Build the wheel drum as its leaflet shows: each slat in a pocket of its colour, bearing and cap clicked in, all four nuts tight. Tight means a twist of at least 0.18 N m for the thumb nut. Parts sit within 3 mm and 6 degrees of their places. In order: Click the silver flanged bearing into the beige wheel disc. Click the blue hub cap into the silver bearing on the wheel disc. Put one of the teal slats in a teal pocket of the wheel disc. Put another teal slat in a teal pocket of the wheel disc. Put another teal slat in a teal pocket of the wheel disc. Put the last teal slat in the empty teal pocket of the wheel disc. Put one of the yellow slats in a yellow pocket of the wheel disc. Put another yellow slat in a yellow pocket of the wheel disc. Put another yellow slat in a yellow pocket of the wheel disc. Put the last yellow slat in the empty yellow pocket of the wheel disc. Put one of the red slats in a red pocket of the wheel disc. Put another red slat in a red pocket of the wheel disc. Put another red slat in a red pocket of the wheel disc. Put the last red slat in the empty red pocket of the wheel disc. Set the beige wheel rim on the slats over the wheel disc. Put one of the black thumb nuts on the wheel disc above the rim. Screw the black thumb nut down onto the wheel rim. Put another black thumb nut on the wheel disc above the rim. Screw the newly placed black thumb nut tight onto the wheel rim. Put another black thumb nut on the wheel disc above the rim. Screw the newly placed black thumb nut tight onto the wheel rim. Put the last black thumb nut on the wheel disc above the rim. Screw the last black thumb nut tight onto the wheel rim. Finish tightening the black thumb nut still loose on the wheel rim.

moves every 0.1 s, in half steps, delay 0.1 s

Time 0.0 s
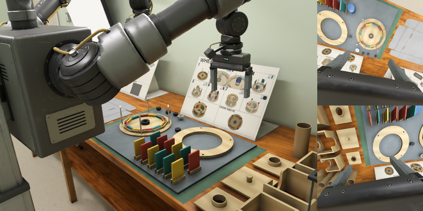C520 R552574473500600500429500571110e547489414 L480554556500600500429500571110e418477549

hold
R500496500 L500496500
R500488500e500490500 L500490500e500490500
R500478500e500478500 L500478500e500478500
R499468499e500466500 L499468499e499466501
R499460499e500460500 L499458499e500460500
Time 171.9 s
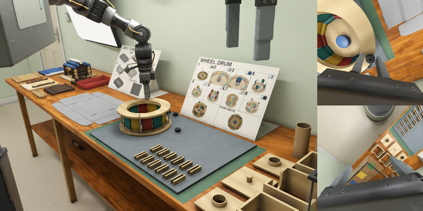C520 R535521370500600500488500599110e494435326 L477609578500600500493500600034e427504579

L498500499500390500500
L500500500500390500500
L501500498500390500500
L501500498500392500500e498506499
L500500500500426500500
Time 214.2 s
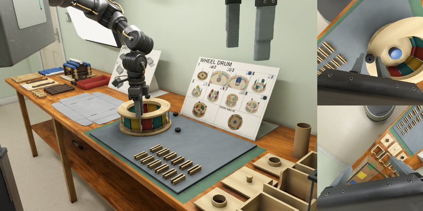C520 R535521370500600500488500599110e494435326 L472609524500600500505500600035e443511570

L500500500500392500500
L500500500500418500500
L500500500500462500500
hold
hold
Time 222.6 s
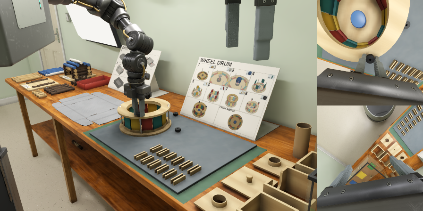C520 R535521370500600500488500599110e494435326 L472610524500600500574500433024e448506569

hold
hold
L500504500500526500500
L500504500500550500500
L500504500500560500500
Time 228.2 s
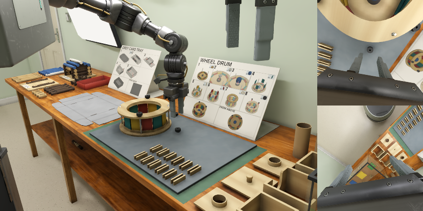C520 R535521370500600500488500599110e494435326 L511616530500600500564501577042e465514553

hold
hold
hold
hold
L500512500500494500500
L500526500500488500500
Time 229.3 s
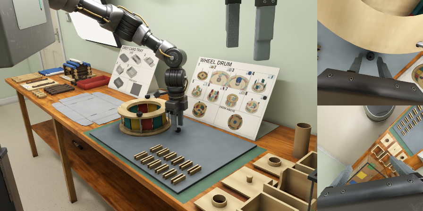C520 R535521370500600500488500599110e494435326 L511629530500600500553500585042e465523546

L498510499500500500460
L500502500500500500460
L500502500500500500460
L500500500
L499496502
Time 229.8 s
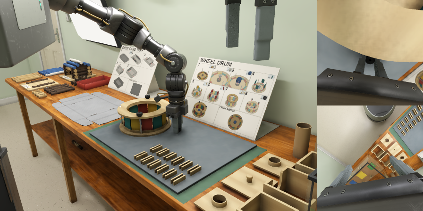C520 R535521370500600500488500599110e494435326 L511633529500600500552500586024e466525544

L499482502
L500464500
L501436498
L500412500e497448539
L500400500e496440541
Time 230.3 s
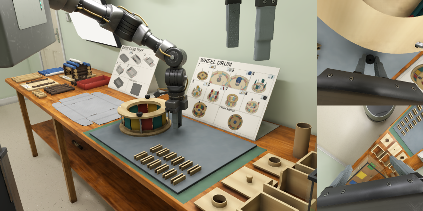C520 R535521370500600500488500599110e494435326 L511625529500600500552500586024e464521548

L497400501500496500500e495442538
L494410510500474500500
L489424524499448502500
L483458534499424502500
L481484542499408502500
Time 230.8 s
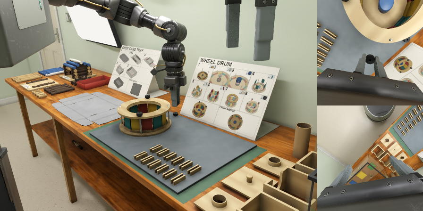C520 R535521370500600500488500599110e494435326 L510601532501600500535500594024e461508559

L478500543499400502500
L479502546500398500500
L478502543500402500500
L480500539500408500500e471502518
L485500531502428501500e482496513
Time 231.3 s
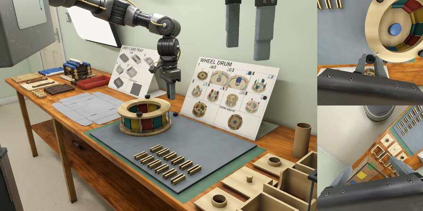C520 R535521370500600500488500599110e494435326 L505600543500600500450500587024e453509565

L491500520502450501500
L494500510500474500500
hold
hold
L500500500500500500500
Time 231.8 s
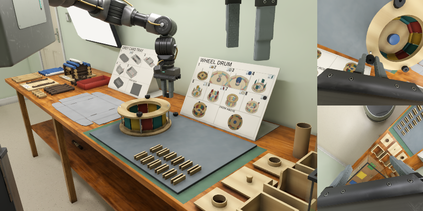C520 R535521370500600500488500599110e494435326 L502600548500600500420500561024e450509567

L500502500
L500512500
L497524501
L497532501
L497532501
L499528502
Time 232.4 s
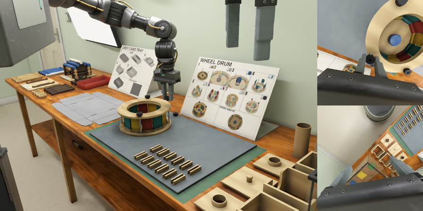C520 R535521370500600500488500599110e494435326 L502604548500600500420500561024e450511566

L500522500
L500518500
L501512498
L498508499
hold
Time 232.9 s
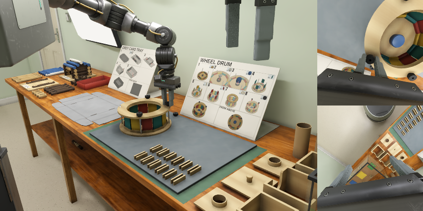C520 R535521370500600500488500599110e494435326 L502609548500600500420500561024e450514565

hold
L498506499500544500500
L498506499500590500500
L498506499500612500500
L500506500500612500500e511482501
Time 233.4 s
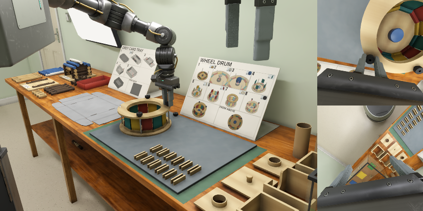C520 R535521370500600500488500599110e494435326 L502609548500600500442500582024e451513565

L500506500500612500500
L500506500500612500500
L500506500500614500500
L500506500500614500500
L500504500500612500500e512480500
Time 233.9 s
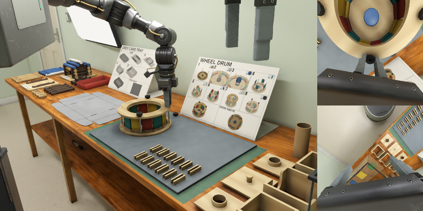C520 R535521370500600500488500599110e494435326 L502609548500600500539500592024e453508565

L500504500500612500500
L500504500500612500500
L500504500500612500500
L500504500500614500500
L500504500500614500500e514480496
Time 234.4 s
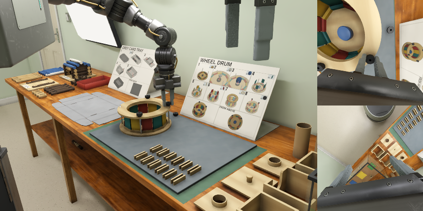C520 R535521370500600500488500599110e494435326 L502609548500600500599500516024e456504565

L500504500500614500500
L500504500500614500500
L500504500500612500500
L500504500500614500500e515480494
L500504500500614500500
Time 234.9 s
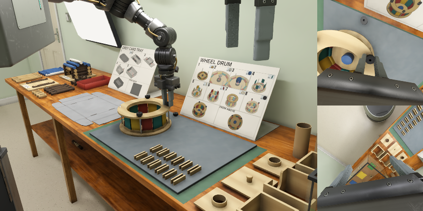C520 R535521370500600500488500599110e494435326 L502609548500600500566500424024e459499564

L500504500499612502500e510490494
L500504500499612502500
L500504500500612500500e504502497
L500504500500612500500e497506501
L500504500500614500500
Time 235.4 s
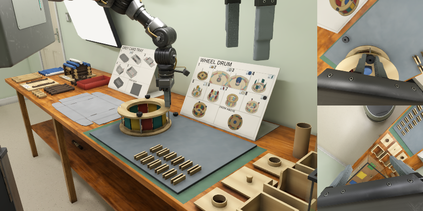C520 R535521370500600500488500599110e494435326 L502609548500600500471500404024e461496563

L501504498500612500500e501504498
L501504498500612500500
L501504498500614500500
L501504498500614500500
L501504498500612500500
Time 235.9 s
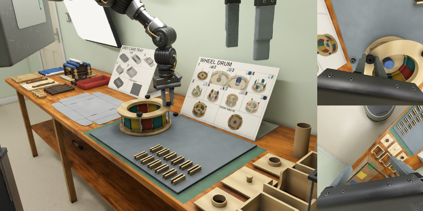C520 R535521370500600500488500599110e494435326 L502609548500600500403500475024e462495563

L498504499500606500510
L498504499500568500500
L500502500500526500500
hold
L500498500500498500500
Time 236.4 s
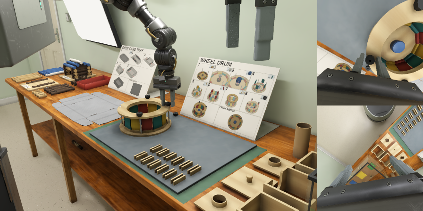C520 R535521370500600500488500599110e494435326 L502610548500600500410500544034e464492561

L498496499500484500500
L498492499500466500500
L500494500500434500500
L500498500500406500500
L500500500500392500500
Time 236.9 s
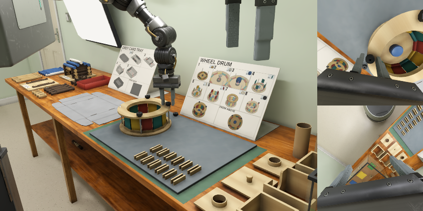C520 R535521370500600500488500599110e494435326 L502609548500600500402500519034e463493562

L500500500500390500500
L500500500500390500500
L500500500500390500500
L500500500500390500500
L500500500500388500500
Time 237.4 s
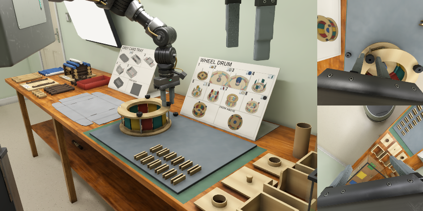C520 R535521370500600500488500599110e494435326 L502609548500600500430500428034e459498564

L498500499500390500500
L500500500500390500500
L500500500500390500500
L500500500500390500500
L500500500500390500500
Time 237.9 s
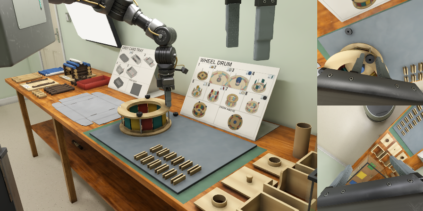C520 R535521370500600500488500599110e494435326 L502609548500600500524500403034e455503565

L500500500500390500500
L500500500500390500500
L500500500500390500500
L498500499500390500500
L498500499500390500500e496510500
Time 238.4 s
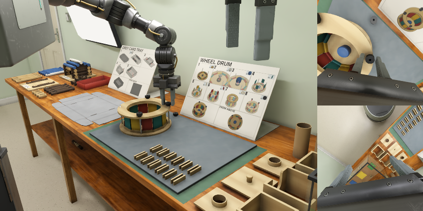C520 R535521370500600500488500599110e494435326 L502609548500600500595500468034e452508565

L500500500500390500500
L500498500500390500500e498506499
L500500500500390500500
L500500500500390500500
L498500499499390502500
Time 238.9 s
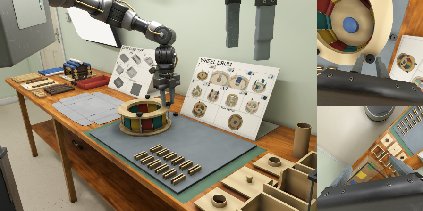C520 R535521370500600500488500599110e494435326 L502609548501600500577499564034e451511565

L500500500500388500500
L500500500500390500500
L500500500500388500500
L500500500500390500500e497510496
L500500500500390500500
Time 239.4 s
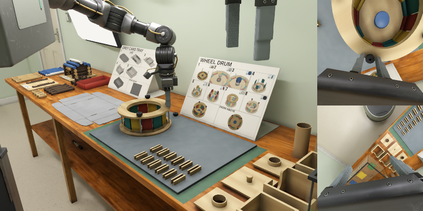C520 R535521370500600500488500599110e494435326 L502609548500600500487500599034e449516564

L500498500500390500500
L498500499500398500500
L501500498500434500500
L500500500500474500500
hold
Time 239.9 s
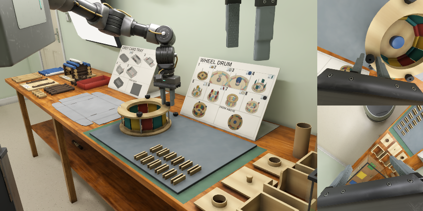C520 R535521370500600500488500599110e494435326 L502609548500600500416500554034e448519563

hold
L500500500500502500466
hold
L501500498500500500500
hold
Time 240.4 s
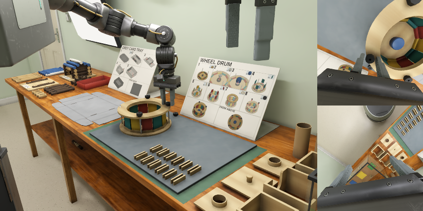C520 R535521370500600500488500599110e494435326 L502609548500600500415500552026e448519563

hold
hold
L498500499500502500500
L498502499500512500500
L498502499500528500500
L498504499500562500500
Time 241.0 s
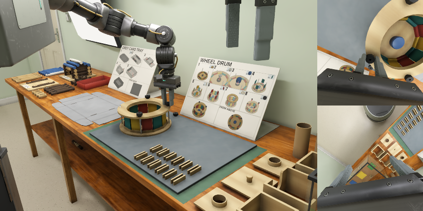C520 R535521370500600500488500599110e494435326 L502609548500600500418500557025e448519563

L498504499500594500500
L498504499500610500500
L498504499500612500500e508480507
L498504499500614500500
L498502499500614500500
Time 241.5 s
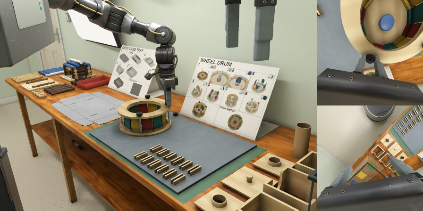C520 R535521370500600500488500599110e494435326 L502609548500600500490500600025e449516564

L498502499500614500500
L500502500499612502500
L500502500500612500500
L500502500500614500500
L500502500500614500500e511480501
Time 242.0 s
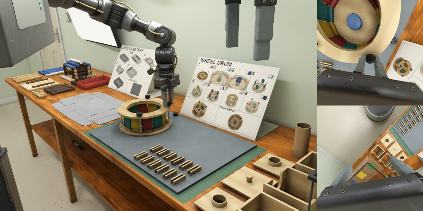C520 R535521370500600500488500599110e494435326 L502609548500600500580500559025e451512565

L500502500500612500500
L500502500500614500500
L500502500500612500500
L500502500500612500500
L500502500500612500500
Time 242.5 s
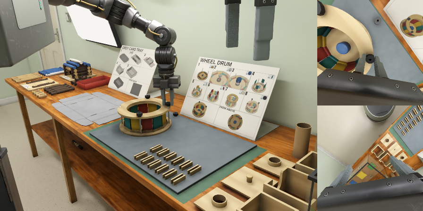C520 R535521370500600500488500599110e494435326 L502609548500600500592500462025e453507565

L500502500500612500500e515480497
L500502500500614500500
L500502500500614500500
L500502500500614500500
L500502500500612500500
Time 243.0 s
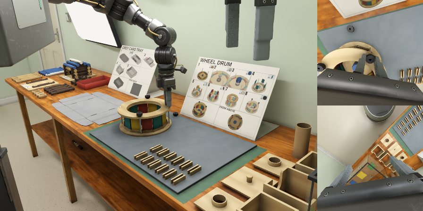C520 R535521370500600500488500599110e494435326 L502609548500600500515500401025e456502565

L500502500500612500500
L500502500500612500500
L501502498500612500500e521478491
L501502498500614500500
L501502498500614500500e513488493
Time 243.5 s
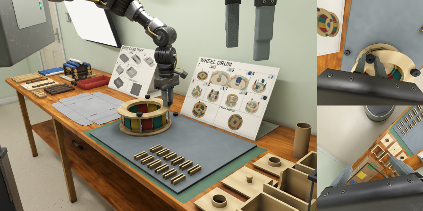C520 R535521370500600500488500599110e494435326 L502609548500600500424500435025e459498564

L501502498500614500500
L501502498500608500500
L501502498500586500500
L500502500500562500500
L499502497500550500500
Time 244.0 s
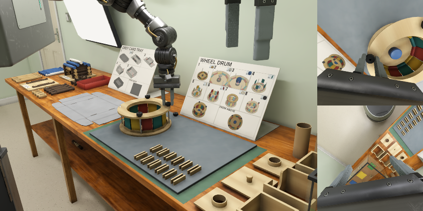C520 R535521370500600500488500599110e494435326 L502609548500600500402500520025e462494562

L499502497500546500500e521482487
L499502497500540500510e535460474
L499502497500524500500
hold
L500500500
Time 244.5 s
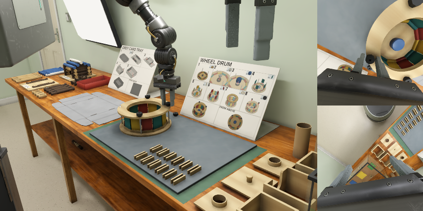C520 R535521370500600500488500599110e494435326 L502609548500600500414500551035e468488558

L501498503500494500500
L499498502500480500500
L500498500500460500500e477518517
L501498498500428500500
L499500502500402500500e470530520
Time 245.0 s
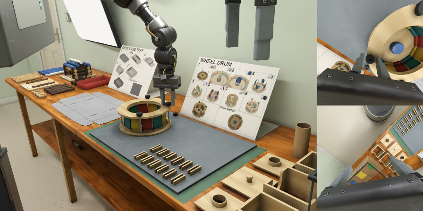C520 R535521370500600500488500599110e494435326 L502609548500600500405500531035e466490560

L500500500500390500500e472536517
L497500501500390500500
L499500502500388500500
L500500500502390501500
L501500498502390501500
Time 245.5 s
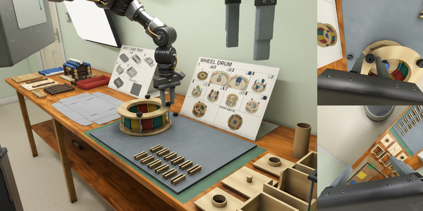C520 R535521370500600500488500599110e494435326 L502609548500600500422500438035e459497564

L501500498501390498500
L500500500501388498500
L499500502500390500500
L500500500500390500500
L500500500500388500500
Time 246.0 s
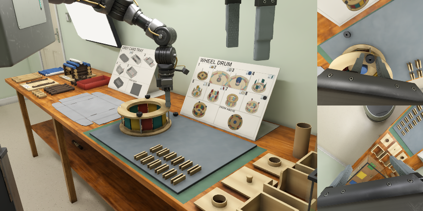C520 R535521370500600500488500599110e494435326 L502609548500600500511500401035e456503565

L500500500500388500500
L500500500500390500500
L498500499500390500500
L498500499500388500500e493512501
L500500500500388500500
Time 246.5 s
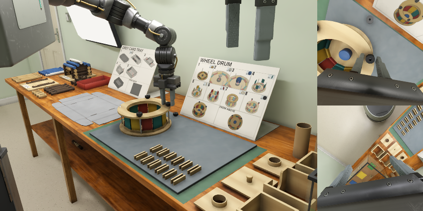C520 R535521370500600500488500599110e494435326 L502609548500600500590500456035e453508565

L501500498500390500500
L500500500500390500500e497510498
L500500500500390500500
L500500500500388500500
L498500499500390500500
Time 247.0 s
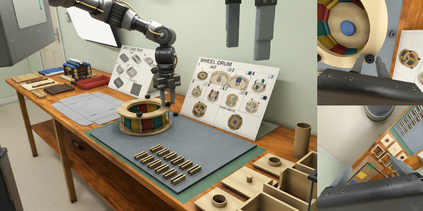C520 R535521370500600500488500599110e494435326 L502609548500600500585500553035e451511565

L500500500500390500500
L500500500500390500500e499510497
L501500498500390500500
L501498498500388500500
L498500499500388500500
